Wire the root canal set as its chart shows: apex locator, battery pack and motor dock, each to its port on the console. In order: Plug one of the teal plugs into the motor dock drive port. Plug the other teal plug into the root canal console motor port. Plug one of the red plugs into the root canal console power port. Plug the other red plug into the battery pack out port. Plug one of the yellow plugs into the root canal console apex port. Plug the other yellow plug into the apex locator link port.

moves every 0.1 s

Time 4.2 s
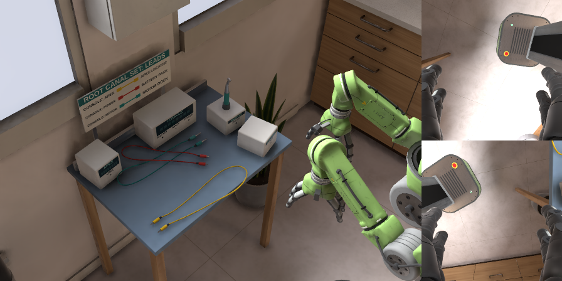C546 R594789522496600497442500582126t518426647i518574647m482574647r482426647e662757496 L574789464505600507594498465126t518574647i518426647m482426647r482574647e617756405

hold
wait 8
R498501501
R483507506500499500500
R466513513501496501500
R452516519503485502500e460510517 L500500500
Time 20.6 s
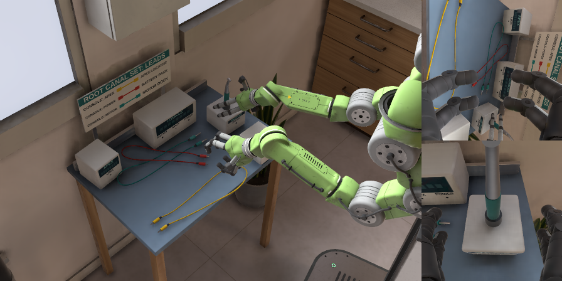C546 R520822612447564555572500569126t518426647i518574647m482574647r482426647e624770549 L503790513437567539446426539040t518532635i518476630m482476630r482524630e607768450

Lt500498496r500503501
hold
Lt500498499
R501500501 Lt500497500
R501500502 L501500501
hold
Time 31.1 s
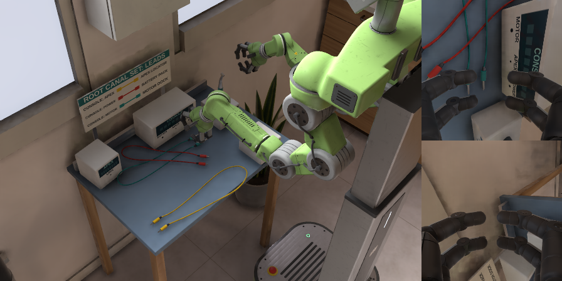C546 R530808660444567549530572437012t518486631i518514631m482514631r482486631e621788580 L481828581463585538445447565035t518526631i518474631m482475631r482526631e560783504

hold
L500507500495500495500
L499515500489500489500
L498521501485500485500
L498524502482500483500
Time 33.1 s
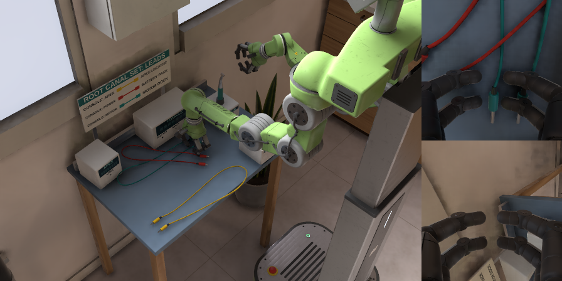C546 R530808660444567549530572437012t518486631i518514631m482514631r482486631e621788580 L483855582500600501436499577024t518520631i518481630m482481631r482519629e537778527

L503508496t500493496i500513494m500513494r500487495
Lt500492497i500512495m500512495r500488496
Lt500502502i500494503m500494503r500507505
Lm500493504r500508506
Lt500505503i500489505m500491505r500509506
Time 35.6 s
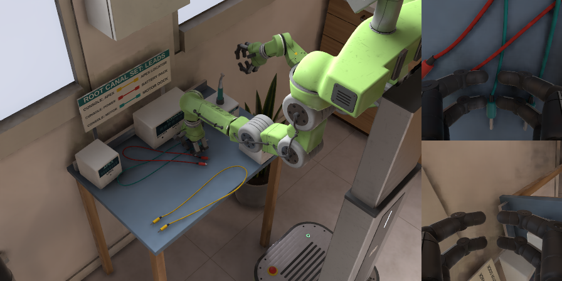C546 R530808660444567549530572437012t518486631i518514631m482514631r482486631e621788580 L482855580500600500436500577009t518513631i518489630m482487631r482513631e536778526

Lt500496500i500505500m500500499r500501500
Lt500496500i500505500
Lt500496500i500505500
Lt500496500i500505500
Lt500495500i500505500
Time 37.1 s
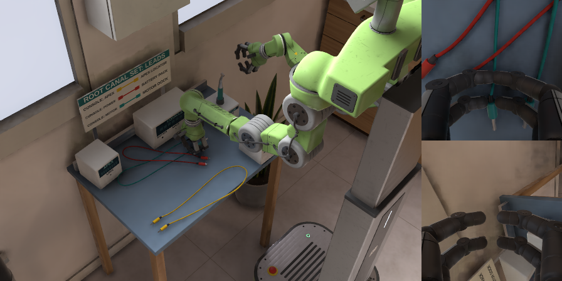C546 R530808660444567549530572437012t518486631i518514631m482514631r482486631e621788580 L482854580500600500436500577000t518506631i518497631m482488630r482512630e536778526

L500479499
L500474499
L501472499
L501477500t500486489i500522482m500523485r500478485
L501488500t500490492i500516487m500518489r500483489
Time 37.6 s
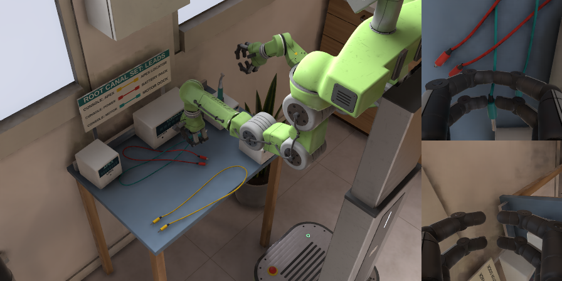C546 R530808660444567549530572437012t518486631i518514631m482514631r482486631e621788580 L482842580500600501436500577000t518506631i518497631m482488631r482512630e537774525

Lt500495495i500510492m500512493r500489494
Lt501499498i500504497m500506497r500495498
Lt501501499i500501499m500503498r500497499
Lt500500499
Lr500497498
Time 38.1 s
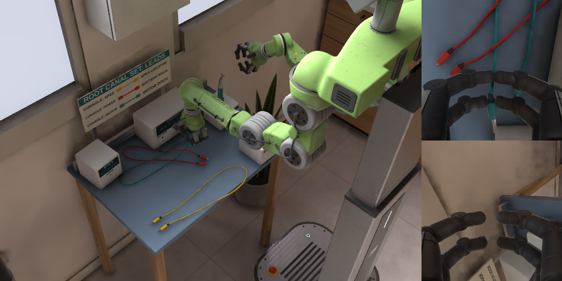C546 R530808660444567549530572437012t518486631i518514631m482514631r482486631e621788580 L482842580500600500436500577000t519509630i518496630m482488631r482512631e537774526

hold
Lt500499499
L501508499
L501520499
L501526499e498506503
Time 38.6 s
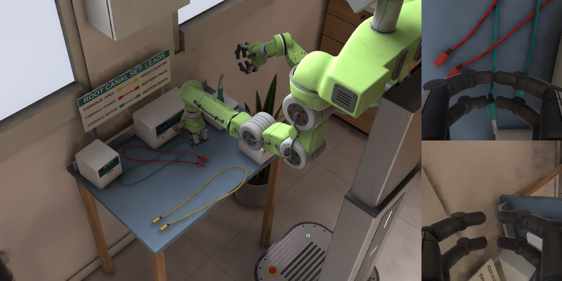C546 R530808660444567549530572437012t518486631i518514631m482514631r482486631e621788580 L482846580500600500436500577000t518509630i518496630m482488631r482512630e537775526

L500524500e497504503
L500519500
L501515499
L501508499t500501500i500498500m500502499r500498499
Lt500507500i500490500m500497499r500503499
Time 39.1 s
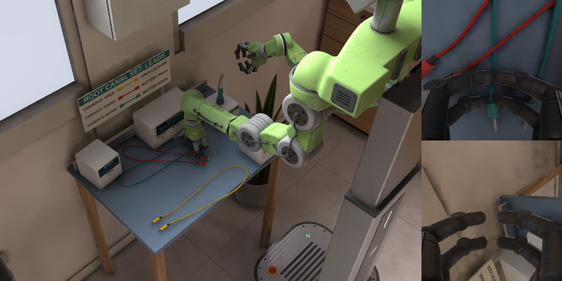C546 R530808660444567549530572437012t518486631i518514631m482514631r482486631e621788580 L482855580500600500436500577000t518510630i518496630m482488631r482512630e536777527

Lt500513502i500483501m500493500r500507500
Lt500511501i500484501m500492501r500508501
Lt500506500m500495501
Lt500501499i500496500
Li500500499r500501500
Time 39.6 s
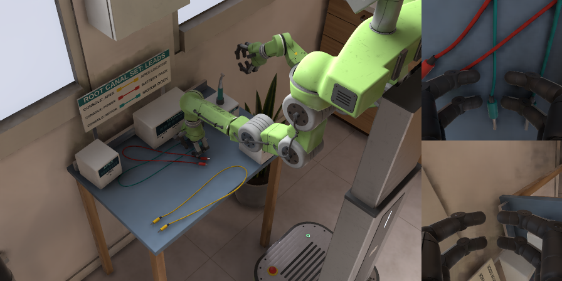C546 R530808660444567549530572437012t518486631i518514631m482514631r482486631e621788580 L482855580500600500436500577028t518522631i518478631m482481631r482520631e536777527

Lt500499500
L502499501i500501500
L504499503t500499500
L505501503
L504504502t500499500i500501500
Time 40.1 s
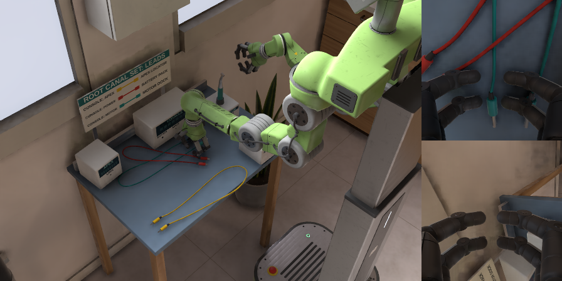C546 R530808660444567549530572437012t518486631i518514631m482514631r482486631e621788580 L483856581500600500436500577026t518521631i518479631m482481631r482520631e537778527

L503504501
hold
Lm500499500
hold
hold
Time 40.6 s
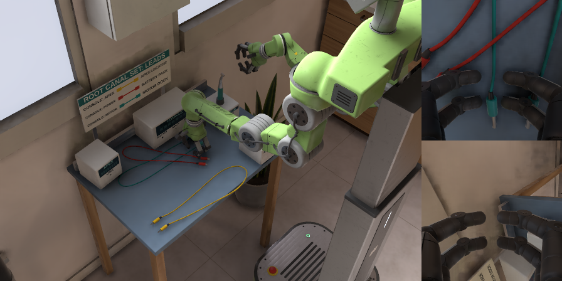C546 R530808660444567549530572437012t518486631i518514631m482514631r482486631e621788580 L484856581500600500436500577024t518520631i518480630m482481631r482520631e537778527

Lm500499500
hold
hold
L502501500500495500500
L502501501500491500500t500497500i500503500m500503500r500497500
L502501500500493500500t500495500i500505500m500505500r500495500
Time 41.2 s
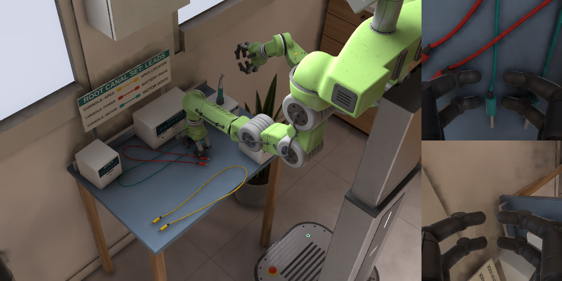C546 R530808660444567549530572437012t518486631i518514631m482514631r482486631e621788580 L484856582500600500432500573023t518519630i518481630m482480630r482519630e537778527

hold
Lt500497500i500505500m500505500r500495500
L501501499t500498500i500505500m500505500r500495500
Lt500497500r500495500
Lt500497500i500504500m500499500r500501500
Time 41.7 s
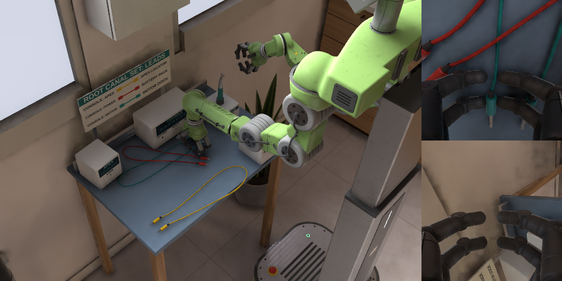C546 R530808660444567549530572437012t518486631i518514631m482514631r482486631e621788580 L484856582500600500430500572010t518514630i518488630m482486630r482513631e537778527

Lt500496500i500504500r500501500
Lt500496500i500504500
Lt500496500i500504500
Lt500497500i500504500
Lt500497500i500504500
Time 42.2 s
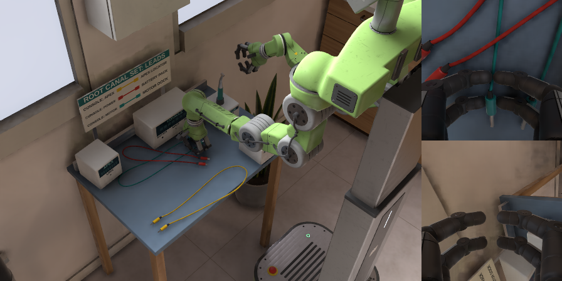C546 R530808660444567549530572437012t518486631i518514631m482514631r482486631e621788580 L484856582500600500430500572000t518509630i518493630m482485630r482514630e537778527

Lt500496500i500505500
Li500505500
Lt500500499i500502499m500501500r500499500
Lt500494495i500511493m500511495r500489495
Lt500487490i500520485m500520488r500480487
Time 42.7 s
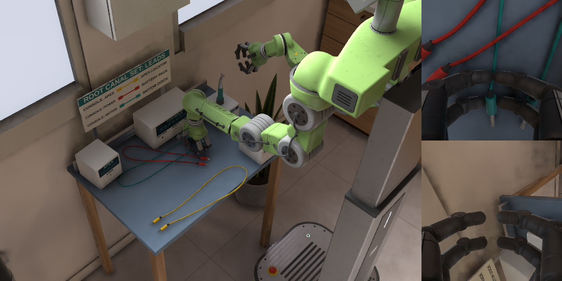C546 R530808660444567549530572437012t518486631i518514631m482514631r482486631e621788580 L484856582500600500430500572000t518508630i518494631m482486630r482513630e537778527

Lt500483488i500525480m500524484r500476483
hold
Lr500478485
hold
hold
hold
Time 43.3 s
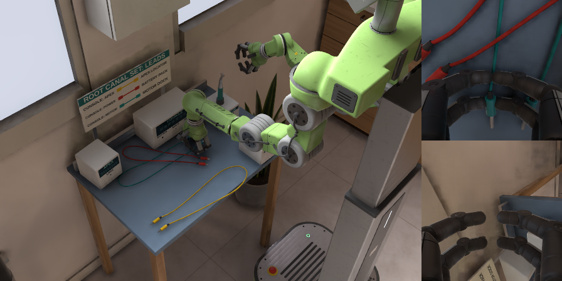C546 R530808660444567549530572437012t518486631i518514631m482514631r482486631e621788580 L484857582500600500430500571000t518507630i518494630m482487629r482511629e537778527

L501496499
L501491499
L500483499r500478485
L500477499
L500472499
